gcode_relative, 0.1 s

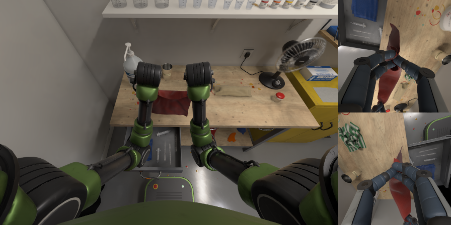R 536 -110 1227, 17 -3 -99, -97 15 -17, 0, tips 0 -4 144, 12 4 145, -12 4 147. L 535 83 1227, 17 3 -98, 97 16 17, 0, tips 0 6 143, 12 -7 143, -12 -3 146. Base. Head 0 58. Camera 103 0 1725, 53 0 -85, 0 -100 0

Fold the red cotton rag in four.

G4 P0
